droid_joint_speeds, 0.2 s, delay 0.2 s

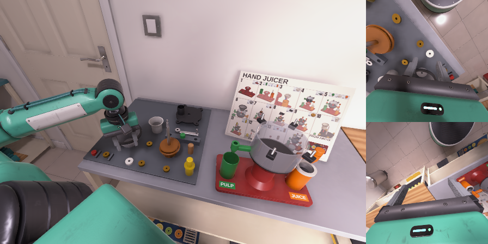R joints 7 117 24 121 -51 100 -141, 360 -388 381, 0 0 -100, 0 100 0, 110. L joints 125 104 -120 135 88 -98 93, 330 456 117, 0 -1 -100, -86 51 -1, 50. Torso joints 546. Base. Head 36 40. Camera 120 51 566, 62 45 -64, 59 -81 0

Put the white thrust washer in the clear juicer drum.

[0.00, 0.00, 0.00, 0.00, 0.00, 0.00, 0.00, 0.00, -0.17, -0.02, -0.17, -0.05, -0.19, 0.27, 0.02, 0.55, 0.000, 0.000, 0.000, 0.00, 0.00, 0.00]
